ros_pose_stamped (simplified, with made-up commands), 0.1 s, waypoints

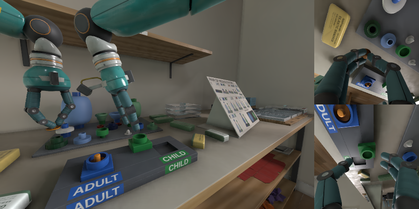R 438 168 104, 22 -24 -94, 75 66 1, 66, tips 0 -42 146, 12 41 147, -12 41 147. L 385 382 104, 0 0 -100, 96 -27 0, 0, tips 0 9 145, 12 -8 146, -12 -8 147. Base. Camera 181 24 184, 96 26 -11, 26 -97 0
right_pose: {position: {x: 0.4383, y: 0.1677, z: 0.1039}, orientation: {x: 0.408, y: 0.898, z: -0.066, w: 0.153}}
right_gripper: {position: 0.0659}
right_thumb: {thumb_x: 0.0000, thumb_y: -0.0419, thumb_z: 0.1455}
right_index: {index_x: 0.0115, index_y: 0.0411, index_z: 0.1468}
right_middle: {middle_x: -0.0115, middle_y: 0.0410, middle_z: 0.1467}
left_pose: {position: {x: 0.3848, y: 0.3824, z: 0.1035}, orientation: {x: -0.798, y: -0.603, z: -0.003, w: 0.000}}
left_gripper: {position: 0.0000}
left_thumb: {thumb_x: 0.0000, thumb_y: 0.0093, thumb_z: 0.1453}
left_index: {index_x: 0.0115, index_y: -0.0081, index_z: 0.1460}
left_middle: {middle_x: -0.0115, middle_y: -0.0075, middle_z: 0.1469}
base: {forward: 0.0000, left: 0.0000, turn_left: 0.000}

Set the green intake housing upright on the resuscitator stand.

right_pose: {position: {x: 0.4457, y: 0.1594, z: 0.1139}, orientation: {x: 0.405, y: 0.913, z: -0.021, w: 0.047}}
right_gripper: {position: 0.0514}
right_thumb: {thumb_x: 0.0000, thumb_y: -0.0304, thumb_z: 0.1445}
right_index: {index_x: 0.0115, index_y: 0.0318, index_z: 0.1458}
right_middle: {middle_x: -0.0115, middle_y: 0.0316, middle_z: 0.1458}
left_pose: {position: {x: 0.3854, y: 0.3817, z: 0.1040}, orientation: {x: -0.798, y: -0.603, z: -0.003, w: 0.001}}
left_thumb: {thumb_x: 0.0000, thumb_y: 0.0056, thumb_z: 0.1439}
left_index: {index_x: 0.0115, index_y: -0.0054, index_z: 0.1448}
left_middle: {middle_x: -0.0115, middle_y: -0.0036, middle_z: 0.1453}
base: {forward: 0.0000, left: -0.0001, turn_left: 0.000}
